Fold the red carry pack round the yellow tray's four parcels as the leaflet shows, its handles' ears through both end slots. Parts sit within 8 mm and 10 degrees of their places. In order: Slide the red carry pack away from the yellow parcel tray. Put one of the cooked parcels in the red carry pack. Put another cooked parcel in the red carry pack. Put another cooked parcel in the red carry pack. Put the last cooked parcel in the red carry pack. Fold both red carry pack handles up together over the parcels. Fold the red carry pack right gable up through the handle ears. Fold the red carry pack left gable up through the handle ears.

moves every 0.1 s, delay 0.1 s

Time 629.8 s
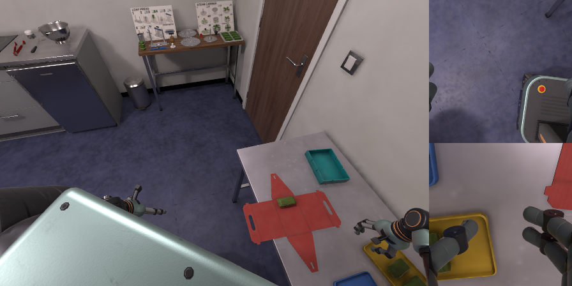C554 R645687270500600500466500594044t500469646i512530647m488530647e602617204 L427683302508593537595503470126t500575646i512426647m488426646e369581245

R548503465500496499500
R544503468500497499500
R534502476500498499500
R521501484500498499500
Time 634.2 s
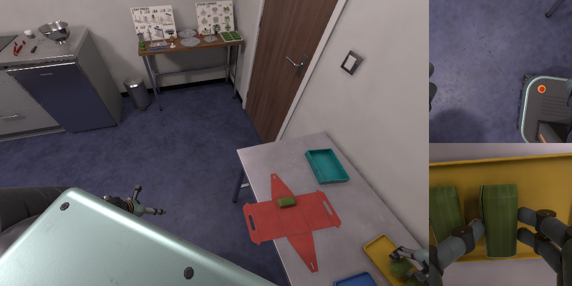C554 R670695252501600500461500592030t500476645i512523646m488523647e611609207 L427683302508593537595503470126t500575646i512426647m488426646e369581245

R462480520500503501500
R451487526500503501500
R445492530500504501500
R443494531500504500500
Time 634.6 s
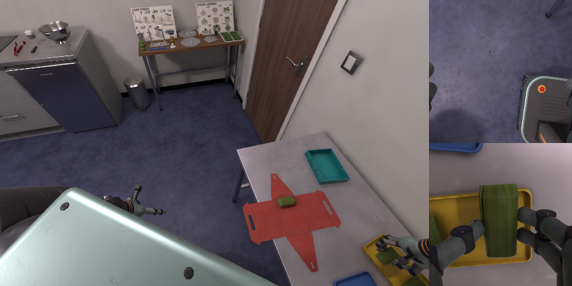C554 R653688261500600500465500594030t500476645i512523646m488523647e608612199 L427683302508593537595503470126t500575646i512426647m488426646e369581245

R444495531500504500500
R444497531500504501500
R443498532500504501500
R443500531500504500500
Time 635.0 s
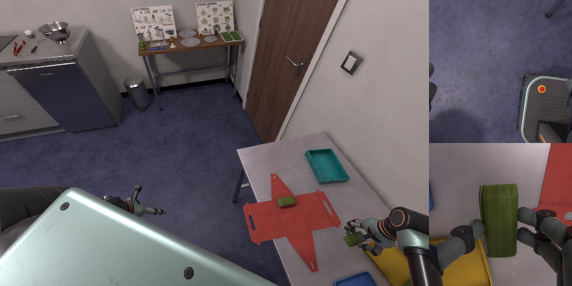C554 R629686275500600500471500596030t500476645i512523646m488523647e596621203 L427683302508593537595503470126t500575646i512426647m488426646e370581245

R444501530500504500500
R443503531500504501500
R444504530500504501500
R446505529500504500500
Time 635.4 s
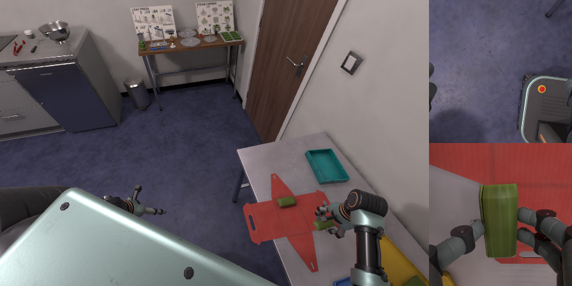C554 R605687288500600500477500597030t500476645i512523646m488523647e577630214 L427683302508593537595503470126t500575646i512426647m488426646e370581245

R450505527500504500500
R462504520
R476502513501501500500
R488501506
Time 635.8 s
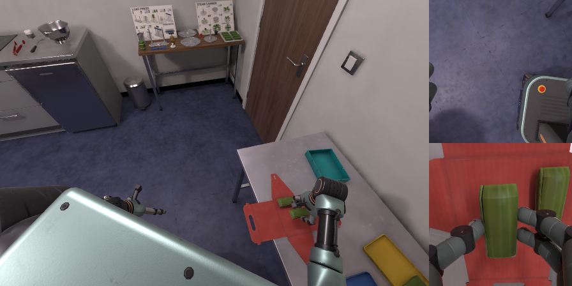C554 R587690298500600499481501598030t500476645i512523646m488523647e558631224 L427683302508593537595503470126t500575646i512426647m488426646e370581244

hold
hold
hold
hold
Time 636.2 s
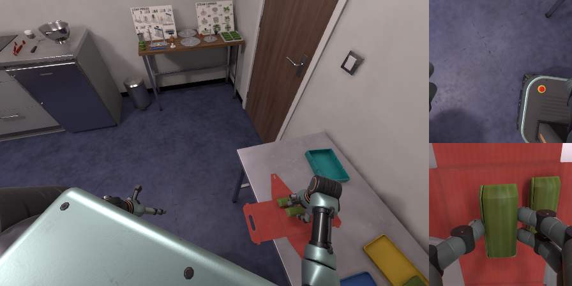C554 R584690300500600500481500598030t500476645i512523646m488523647e555631226 L427683302508593537595503470126t500575646i512426647m488426646e370581245

hold
R501499498
R502499498
hold
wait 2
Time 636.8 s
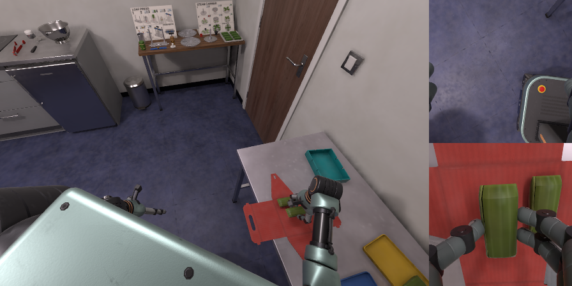C554 R585690299500600500481500598030t500476645i512523646m488523647e555631226 L427683302508593537595503470126t500575646i512426647m488426646e370581245

R500504499
R500509499500501500500
R500515498
R500519499
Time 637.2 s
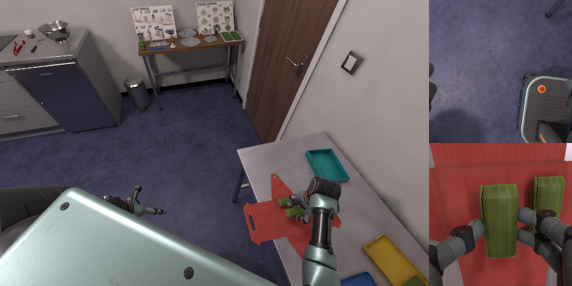C554 R585693299500600500482500598030t500476645i512523646m488523647e556631226 L427683302508593537595503470126t500575646i512426647m488426646e370581245

R500519498
R500515499
R500510499
R500505499t500506499i500495499m500494499
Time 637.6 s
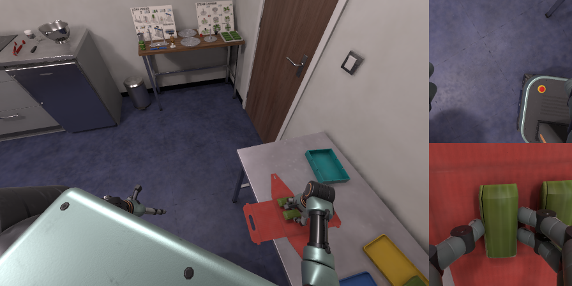C554 R585700299500600500482500598030t500476645i512523646m488523647e556631226 L427683302508593537595503470126t500575646i512426647m488426646e370581245

Rt500502500i500498500m500498500
Rt500499500i500501500m500501500
Rt500498500i500502500m500502500
Rt500497500i500504500m500504500
Rt500496500i500505500m500505500
